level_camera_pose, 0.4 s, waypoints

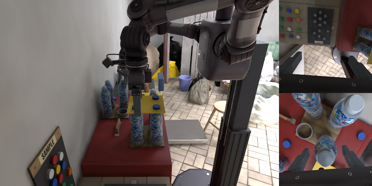R -143 503 1206, -17 98 -9, -50 -1 87, 77. L -15 294 537, 0 100 0, 3 0 100, 110. Base. Camera 1602, -2 43 90, 100 4 0
R464626552483598491450499587077 L496573384500600500503500600110 B500500500

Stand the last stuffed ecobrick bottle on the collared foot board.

R468607550488599493434497575093
